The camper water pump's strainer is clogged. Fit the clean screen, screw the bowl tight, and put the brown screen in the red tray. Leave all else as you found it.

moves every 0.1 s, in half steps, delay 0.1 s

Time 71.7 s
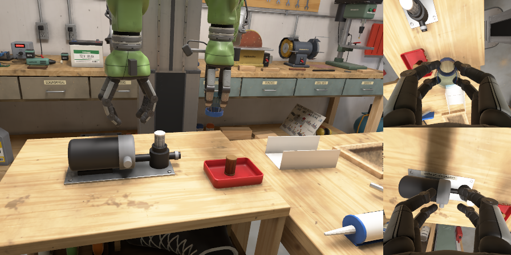C522 R463555400501600499591500542041t518471647i518529647m482529646r482471647e450521470 L514549420501600501501499600023t518520645i518480645m482480645r482520645e530509494

R389498522 L406498439i506545470m506544472r506455471
R391498523 L407496441i506545470m506544472r506455471
R395500524 L414498445i506545470m506544472r506455470
R406500522e483500508 L427498454i506545470m506544472r506455470e460466452
R423498518 L446506466i506545470m506544472r506455471
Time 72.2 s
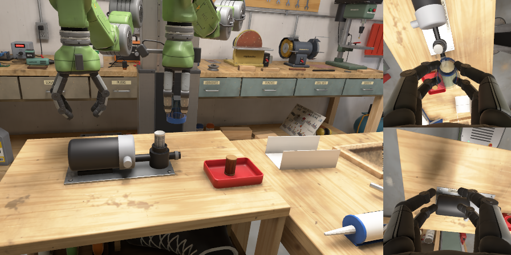C522 R434555406501600500591500542041t518471647i518529647m482529646r482471647e440521478 L490550405501600501501499600023t518520645i518480645m482480645r482520645e517504476

R445496514 L466520479i506545470m506544472r506455471
R467498509 L483536489i506545470m506544472r506455470
L495546497i506545470m506544472r506455470
R498498503 L502546501i506545470m506544472r506455470
L503540502t498470484i506543472m506543474r506456472
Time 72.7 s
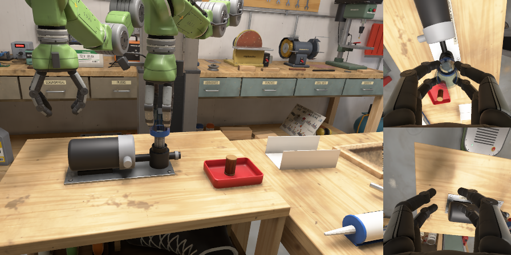C522 R424556408500600500591500542041t518471647i518529647m482529646r482471647e437521479 L483557400501600501501499600023t518520645i518480645m482480645r482520645e512501471

L502528501t498475488i507537479m507536481r507463479
L501514503t498478490i507533482m507532484r507467482
Li507533482m507532484r507467482
Li507534482m507533484r507467482
Li507534482m507533484r507467483
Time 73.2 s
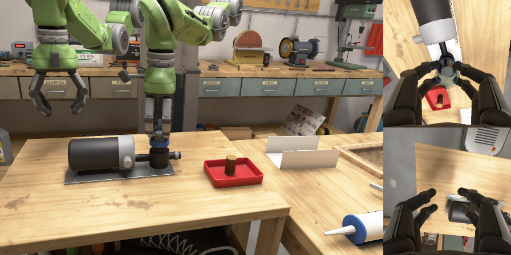C522 R424556408500600500591500542041t518471647i518529647m482529646r482471647e437521479 L483563400500600500501500600024t518520645i518480645m482480645r482520645e512504472

Li507534482m507533484r507467483
Li507534482m507533484r507467482
R503498502 L503496502i507534482m507533484r507467482
R505496503 L506496502i507534482m507533484r507467483
Li507534482m507533484r507467483
Li507534482m507533483r507467482
Li507534482m507533483r507467482
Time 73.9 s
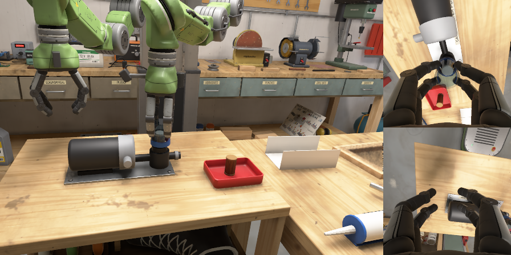C522 R424555408500600500591500542041t518471647i518529647m482529646r482471647e437520479 L484562400500600500501500600024t518520645i518480645m482480645r482520645e513504472

L501498503i507534482m507533484r507467483
L499502504i507534482m507533484r507467483
L498506503i507534482m507533483r507467482
L498510503i507534482m507533483r507467482
L501510503i507534482m507533483r507467482
L502508504500506500500i507534482m507533484r507467483
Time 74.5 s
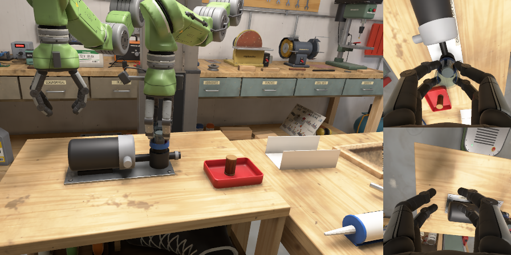C522 R424555408500600500591500542041t518471647i518529647m482529646r482471647e437520479 L483564400500600500501500600024t518520645i518480645m482480645r482520645e512505471

L502502504500514500500t498476489i507535480m507535482r507464480
L502502504500524500500t498473486i506539476m507539478r507460476
L501502503500534500500t498470484i506543472m506543474r506457473
L501502503500548500500t498468483i506545470m506544472r506455470
L501502503500562500500i506545470m506544472r506455470
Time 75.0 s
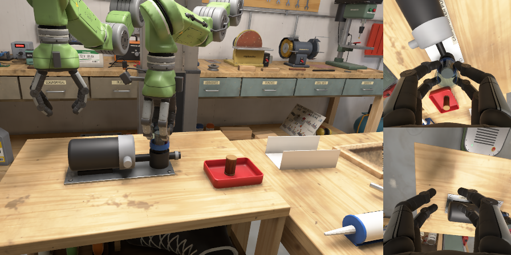C522 R424555408500600500591500542041t518471647i518529647m482529646r482471647e437520479 L483564400500600500520500598023t518520645i518481645m482480645r482520645e512505472

L501502503500584500500i506544470m506544472r506455470
L501502503500604500500i506544470m506544472r506455470
L501502503500614500500i506544470m506544472r506455470
L501502503500618500500i506544471m506544472r506455471
L501502503500618500500i506544471m506544472r506455471
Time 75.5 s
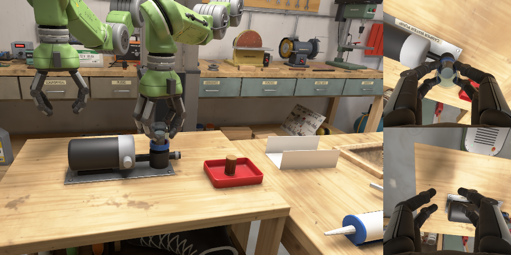C522 R424555408500600500591500542041t518471647i518529647m482529646r482471647e437520479 L483565400500600500585500552023t518520645i518481645m482480645r482520645e512503472

Re499502497 L501502503500618500500i506544470m506544472r506455470e499480497
L501502503500618500500i506544470m506544472r506455470
L501502503500620500500i506544470m506544472r506455470
R502500501 L501502503500618500500i506544471m506544472r506455471
L501502503500618500500i506544471m506544472r506455471
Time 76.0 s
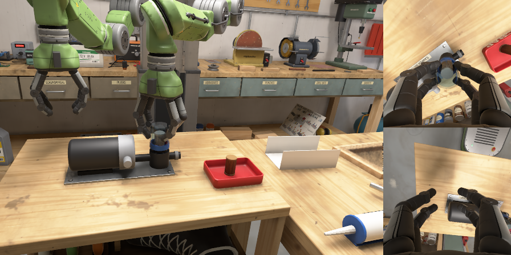C522 R424555408500600500591500542041t518471647i518529647m482529646r482471647e437521479 L483565400500600500588500453023t518520645i518481645m482480645r482520645e512499472

L501502503500616500500i506544471m506544472r506455471
L501502503500616500500i506545471m506544472r506455471
L501502503500618500500i506545471m506544472r506455471
L501502503500618500500i506545471m506544472r506455471e498502499
L501502503500618500500i506545470m506544472r506455470
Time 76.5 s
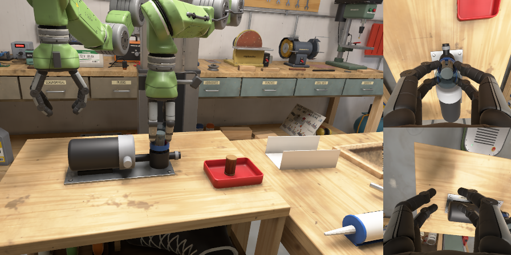C522 R424555408500600500591500542041t518471647i518529647m482529646r482471647e437521479 L483565400500600500505500400023t518520645i518480645m482480645r482520645e512496471

L499502504500618500500i506545470m506544472r506455470e498504499
L501502503500618500500i506545471m506544472r506455471
L502502504500616500500i506545471m506544472r506455471e500502500
R501498503 L502502504500616500500i506545471m506544472r506455471e500506500
L502502504500618500500i506545471m506544472r506455471
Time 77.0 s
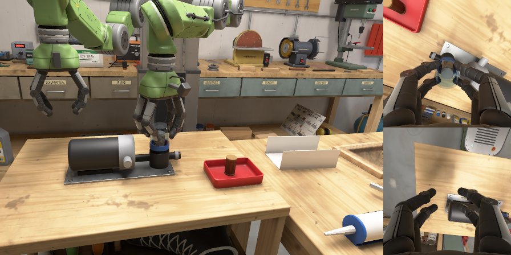C522 R424555408500600500591500542041t518471647i518529647m482529646r482471647e437521479 L483565400500600500417500444023t518520645i518480645m482480645r482520645e512496471

L501502503500618500500i506545470m506544472r506455470e498502499
L501502503500614500500t499473487i505540476m505540477r505460476
L502502504500580500500t499488496i503519493m503518494r503481493
Lt500501500i500500501m500500501r500500501
Li500499500m500499500r500501500
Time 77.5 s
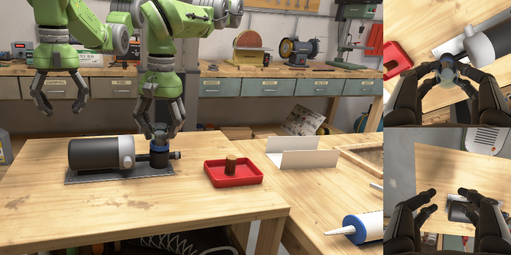C522 R424555408500600500591500542041t518471647i518529647m482529646r482471647e437521479 L483565400500600500404500527025t519520645i518480645m482479646r482520645e512496471

L502504504500498500500t500501500i500499500m500499500r500501500
L501504503500488500500t499501499i500499499m500499499r500501499
L502504504500474500500t499504500i500496500m500496500r500504500
L502502504500442500500t499507500i500494500m500494500r500506500
L502502504500408500500t500507501i500493501m500494501r500507501
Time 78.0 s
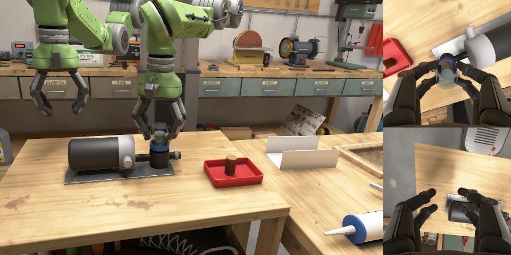C522 R424555408500600500591500542041t518471647i518529647m482529646r482471647e437521479 L483566400500600500401500516033t518525645i518476645m482475646r482524646e512496471

L501498503499386502500t500504501m500497501r500504501
L501498503498382499500t500501501i500498501
L502498504498382499500
L501498503500382500500i500501500
L501498503499382502500
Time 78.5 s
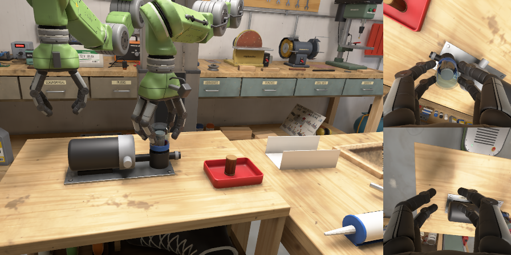C522 R424555408500600500591500542041t518471647i518529647m482529646r482471647e437521479 L483566400500600500433500426043t518530646i518470647m482471647r482530647e512501472

L502498501500382500500
L502500504500382500500
L502498504500382500500
L501498506500382500500
L501498503500382500500
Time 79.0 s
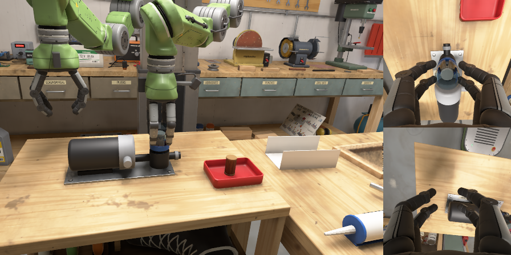C522 R424555408500600500591500542041t518471647i518529647m482529646r482471647e437521479 L483566400500600500530500405043t518529646i518471646m482471647r482530647e513505472

L501498503500382500500
L502498501500382500500
L503498502500382500500
L502498504500384500500
L502498504498382499500
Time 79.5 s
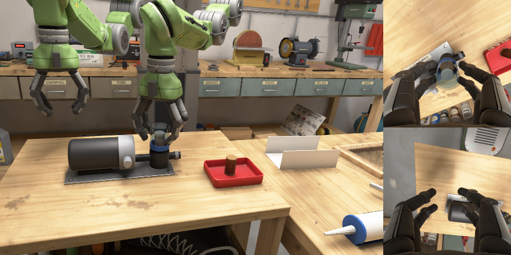C522 R424555408500600500591500542041t518471647i518529647m482529646r482471647e437521479 L483566400500600500598500478043t518529646i518471646m482471647r482530647e512507472

L501498503498382499500
L501498503500382500500
L501498503499382502500
L503498502499382502500
L502498504500384500500t500499500i500501500m500502500r500498500
